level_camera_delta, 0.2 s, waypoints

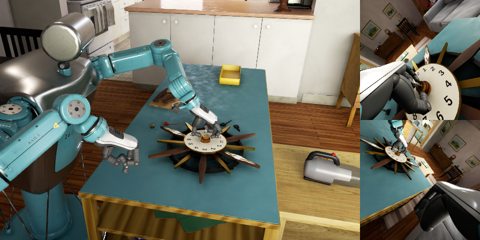R -140 493 652, 0 100 0, 97 0 23, 0, tips 21 44 80, 17 48 125, 6 43 74. L 104 601 995, -1 100 1, -99 -1 17, 20, tips 17 -22 107, 17 -71 108, 6 -43 74. Base. Camera 655, 1 47 88, 100 -1 0

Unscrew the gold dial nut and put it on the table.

R500500500500500500500t501501501i500500500m500501501 L501500499499551500501t500501500i500500500m500500500 B500500500
